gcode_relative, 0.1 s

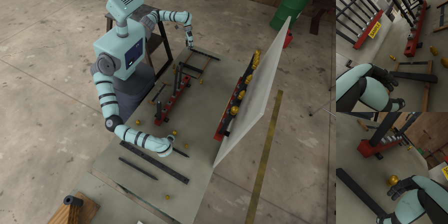R 533 -329 47, 0 0 -100, 1 100 0, 40, tips 13 13 105, 20 65 106, 6 66 105. L 291 422 143, 1 0 -100, -82 57 0, 24, tips 13 -21 104, 20 -58 106, 5 -58 105. Base. Camera 693 -704 1015, -24 49 -84, 88 48 4

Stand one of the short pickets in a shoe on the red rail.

T1 G91 G1 X1.2 Y0.1 Z-0.8 A0.0 B0.0 C0.0 S40.0
T2 G91 G1 X1.5 Y0.1 Z-0.5 A0.0 B0.0 C0.0 S24.4
